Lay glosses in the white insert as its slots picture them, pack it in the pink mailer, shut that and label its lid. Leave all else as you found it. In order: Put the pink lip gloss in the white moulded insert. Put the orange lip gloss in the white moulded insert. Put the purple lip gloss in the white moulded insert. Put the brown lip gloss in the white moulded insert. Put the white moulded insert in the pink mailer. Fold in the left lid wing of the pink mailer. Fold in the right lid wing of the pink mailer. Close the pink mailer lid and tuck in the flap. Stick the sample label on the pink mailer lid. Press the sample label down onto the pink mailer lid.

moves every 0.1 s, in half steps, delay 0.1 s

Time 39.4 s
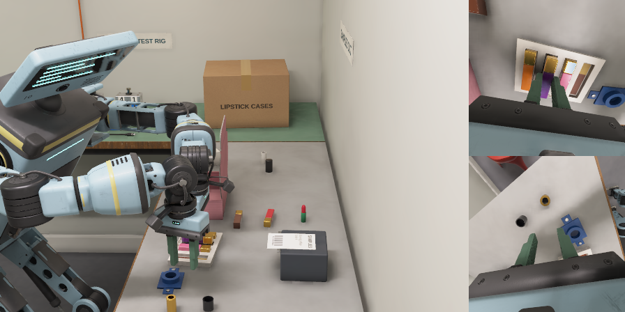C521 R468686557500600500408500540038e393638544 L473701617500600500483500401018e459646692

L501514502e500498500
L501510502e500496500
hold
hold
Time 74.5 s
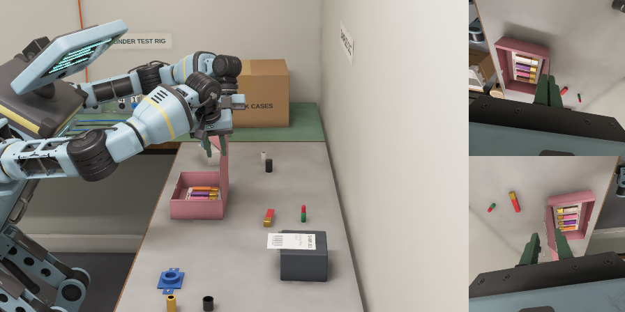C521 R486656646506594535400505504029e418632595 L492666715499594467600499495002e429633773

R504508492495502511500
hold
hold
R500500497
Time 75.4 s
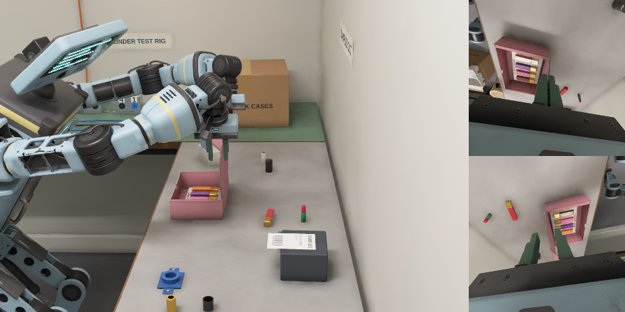C521 R486657644502594533400500505029e419631598 L492666715499594467600499495002e429633773

R500502500500500500495
R502506503500502503500e498494504
R502514506500502503489
R501522512
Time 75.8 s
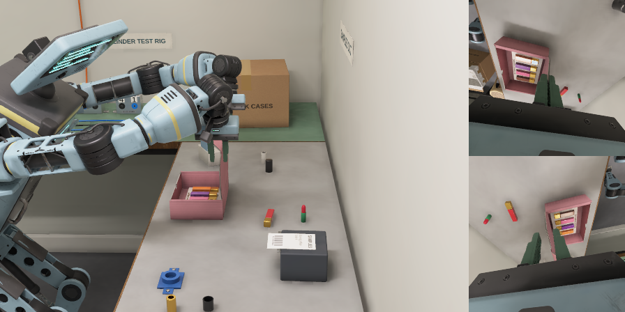C521 R486659645501595533400499506017e419631599 L492666715499594467600499495002e429634773

R502532513501502502500
R502534513
R501532512
R499522508
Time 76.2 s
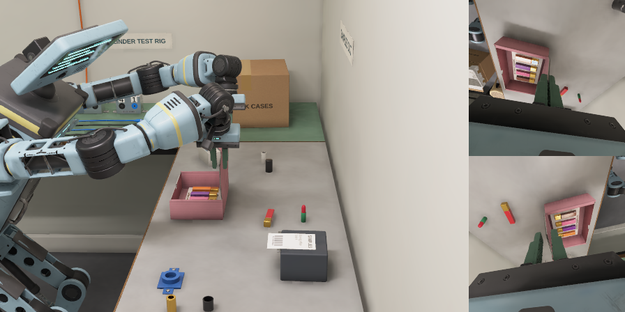C521 R487665648500594533400498507017e419635599 L492666715499594467600499495002e429634773

R499516506
hold
hold
R500500500500500500483
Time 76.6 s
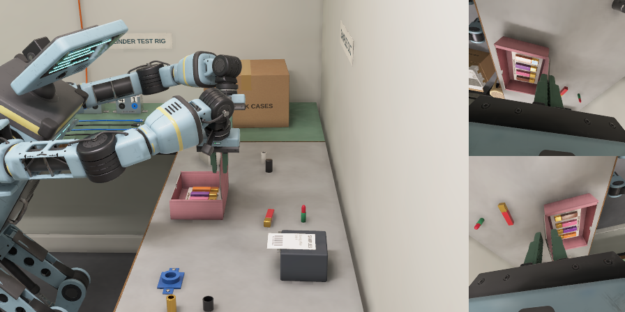C521 R487667648500594533400498507017e419636598 L492666715499594467600499495002e429634773

hold
hold
hold
hold
hold
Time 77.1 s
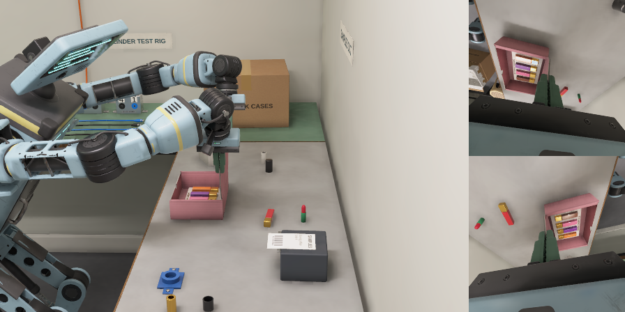C521 R487667648501594533400499507002e419636598 L492666715499594467600499495002e429634773

hold
hold
R498500501
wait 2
R497500502500506500500 L497500500500492497500
R492500503500516500500 L493500497500484497500e492494523
R483500504500532497500 L486500498501470494500
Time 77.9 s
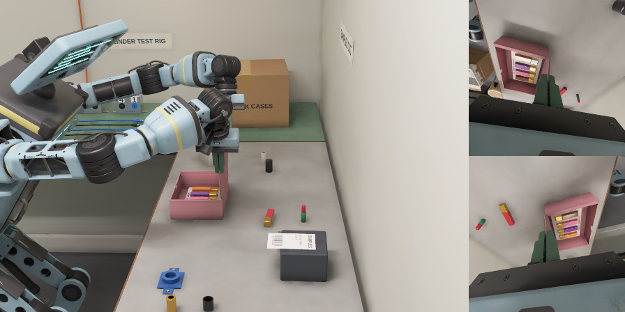C521 R486667648503594533401499513002e419636596 L491666715502594467600498501002e428633775

R477500506501544494500 L482502496500458493500
R474500509500550493500 L478502493499450491500
R474500511501552492500e474492457 L477504492497448490500
R475502513503554490500e479488463 L476504490497448490500
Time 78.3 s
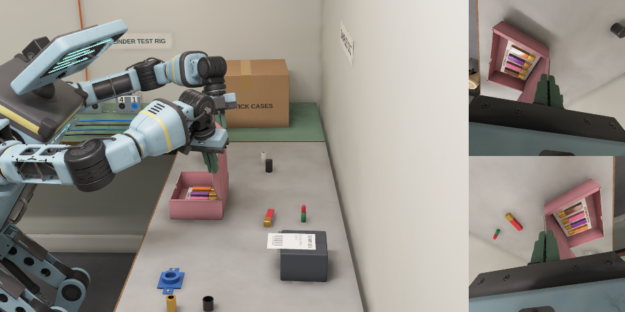C521 R481668649521594529412505546002e413636585 L487666715519593469593493535002e424632785

R474502516505552489500 L476504490496448488500
R476504517505552489500 L476506487496448488500e487482519
R476504517506550488500 L478508486495448486500e491480509
R478506518508548487500 L478508486494450487500e493484505
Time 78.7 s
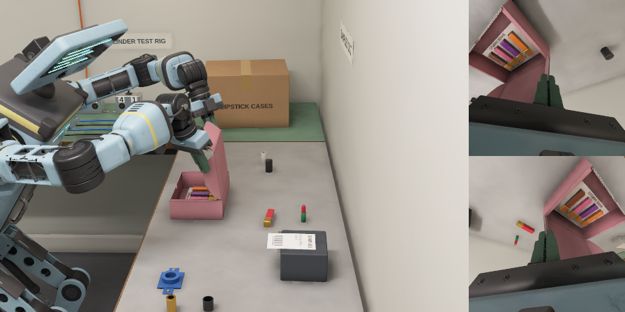C521 R476669652539590520437510577002e410635580 L482667713538589476572488568002e421629791

R478506521510548486500 L478510486492450486500
R478508521511548485500 L480510485491452484500
R478510521512546482500 L480512485490454483500
R478512521513544481500 L480514485489454481500
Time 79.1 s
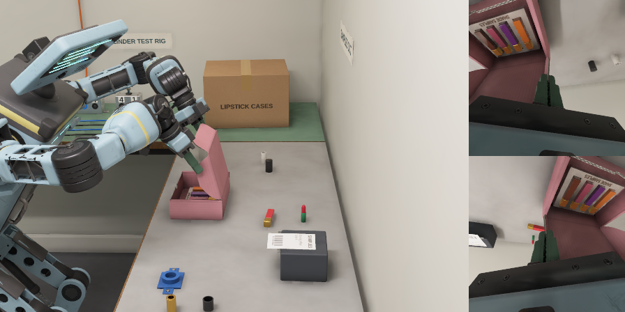C521 R472671655555583508471510595002e410635581 L477669710555583486542488590002e421628790

R478514521514542478500e512502516 L480514485485456479500
R478518521517540476500 L481516487484458477500e513506476
R478520521516536474500 L480518490484462474500e513504474
R477524516514528471500 L481524491486470470500
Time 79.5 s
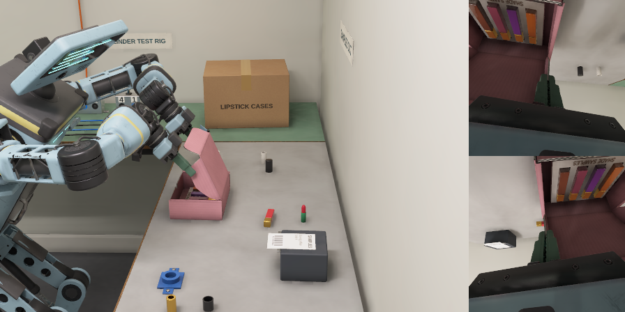C521 R467674658571571496503503600002e413636585 L473672708570571495510496599002e423629786

R476530512510518466500 L478530493489478464500
R477534509507510461500 L478534496492488461500
R477538506504504460500 L480536499495494459500
R479540505499500461500 L483538500498498460500
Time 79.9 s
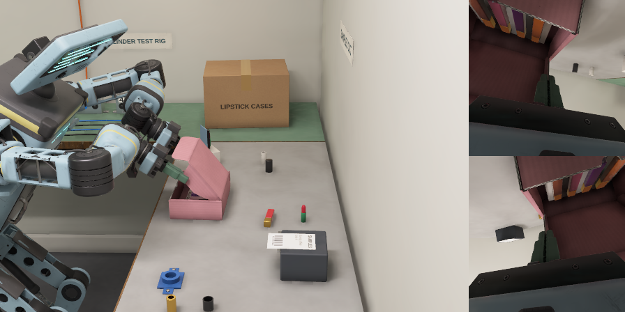C521 R462680659588547491513496599002e416644588 L468678707588548498500504600002e426636783

R482538506499498464500 L486536500499498461500e515538472
R485530506500498473500 L490530500501498470500e512528469
R489520505501498484520 L494520499502498482500
R493510505501496494500 L499510498501498492500
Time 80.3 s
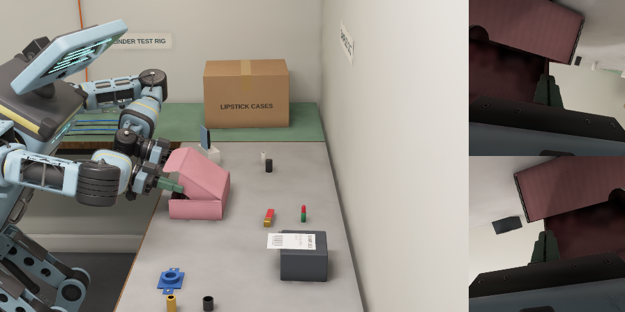C521 R460686660596526489513494599003e418652592 L465684707596527498500505600002e428643779

L502504499
hold
R499500498500500500500
R490498500
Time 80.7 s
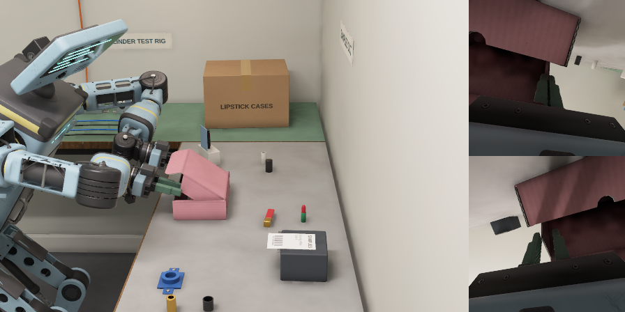C521 R459686660596526491511494599022e417652592 L465684707596527499500504600002e428643778

R480498499498500501500e503492500
R472498488491496509500
R466500470483492517500
R471502452473486527500
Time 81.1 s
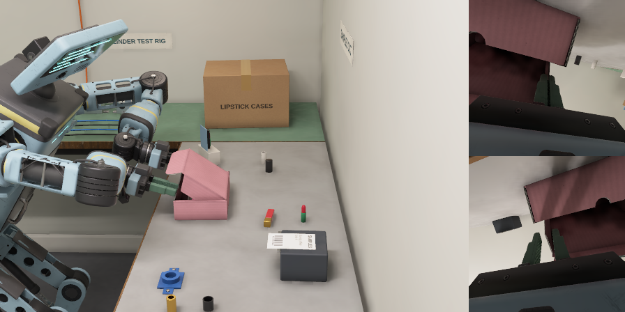C521 R454686657595531492508501600022e416649589 L465684707596527499500504600002e428643778

R479496443464482536503e456440428
R489472454460476541500e451416434
R495446472461472542503e449406453
R498428484464472543500e452406468
